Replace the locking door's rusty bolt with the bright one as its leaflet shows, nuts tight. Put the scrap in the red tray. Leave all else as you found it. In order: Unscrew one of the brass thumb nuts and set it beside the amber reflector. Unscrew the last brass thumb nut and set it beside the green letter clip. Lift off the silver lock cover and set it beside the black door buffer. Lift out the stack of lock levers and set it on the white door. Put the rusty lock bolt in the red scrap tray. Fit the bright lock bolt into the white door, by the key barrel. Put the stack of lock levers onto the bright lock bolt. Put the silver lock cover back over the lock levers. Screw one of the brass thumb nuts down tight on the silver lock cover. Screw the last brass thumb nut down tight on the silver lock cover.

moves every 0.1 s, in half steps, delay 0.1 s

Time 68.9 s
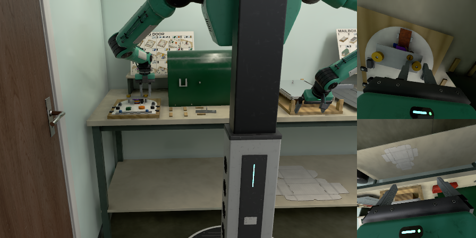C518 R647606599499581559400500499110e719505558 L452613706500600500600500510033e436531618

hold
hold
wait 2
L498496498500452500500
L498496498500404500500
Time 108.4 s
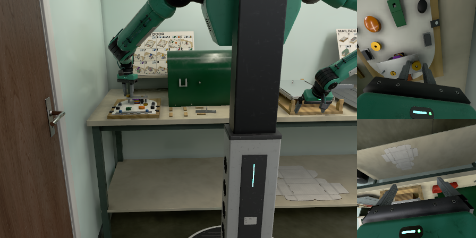C518 R646606599499581559400500499110e719505558 L427613706500600500413500550033e436534616

L500498498500618500500
L500498498500620500500
L498498498500620500500
L498498498500618500500
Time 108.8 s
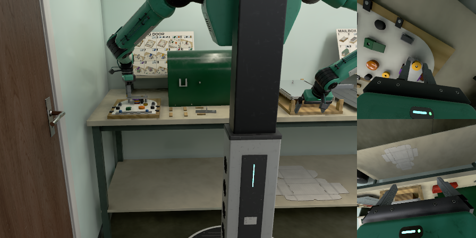C518 R646606599499581559400500499110e719505558 L427613705500600500492500600033e434531616

L500496498500618500500
L500496498500620500500
L500498498500618498500
L500498498500610500500
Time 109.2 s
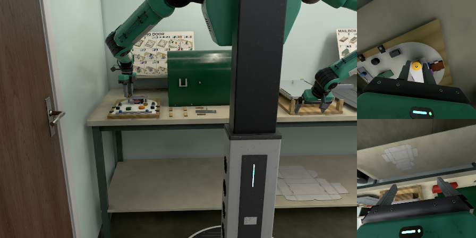C518 R646606599499581559400500499110e719505558 L427613705500600500570500571033e433529617

L500498498500570500500
L500498498500528500500
hold
hold
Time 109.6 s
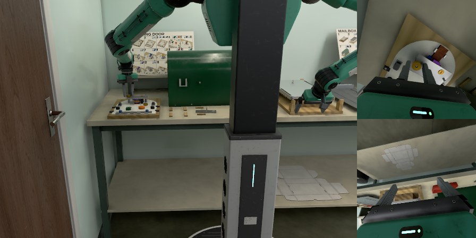C518 R646606599499581559400500499110e719505558 L427613705500600500593500536033e432528617

L500498498500500500481
L500498498500490500500
L500498498500452500500e501498504
L500498498500410500500
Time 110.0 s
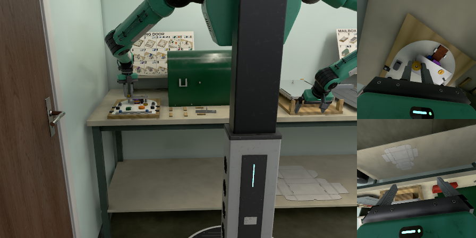C518 R646606599499581559400500499110e719505558 L427613705500600500592500538024e432528617

L500498498500388500500
L500498498500382500500
L500498498500380500500
L500498498500382500500
